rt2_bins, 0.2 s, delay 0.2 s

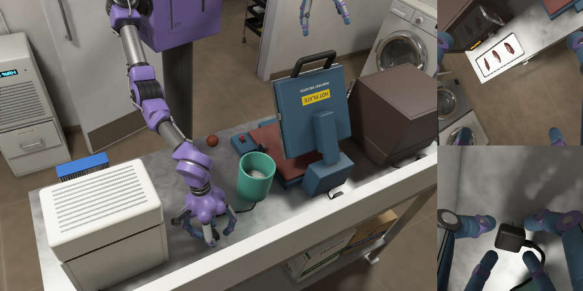R 827 -403 919, 32 5 -95, -77 59 -23, 62, tips 0 -41 179, 41 0 179, 0 41 179, -40 0 179. L 467 414 1262, 41 15 -90, 5 -99 -14, 195, tips 0 110 179, 110 0 179, 0 -110 179, -110 0 179. Camera 1226 -759 1881, -52 45 -72, 61 79 6

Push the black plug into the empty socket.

0 128 128 128 128 128 128 190 128 135 128 121 128 128 128 121 128 136 128 128 128 128 128 128 128 128 0 128 128 128 128 128 128 128 128 128 128 128 128
